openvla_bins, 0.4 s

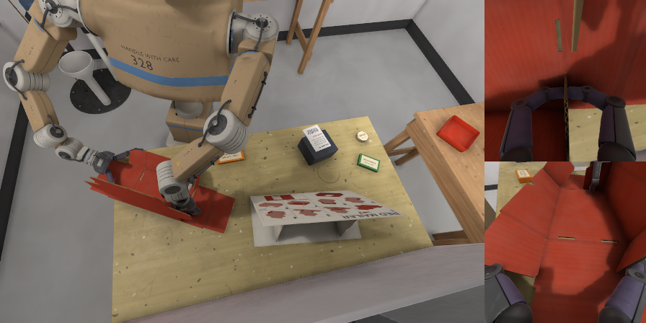R -444 50 915, 83 40 38, -25 88 -40, 126, tips 0 -102 126, 0 103 128. L -215 192 874, -7 47 88, 95 30 -8, 0, tips 0 9 127, 0 -6 128. Base. Camera 889, 5 -40 -91

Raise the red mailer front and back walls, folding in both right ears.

144 156 118 129 129 129 255 128 128 128 128 128 128 128 129 128 128 128 128 0 128 128 128 128 128 128 128 128 128
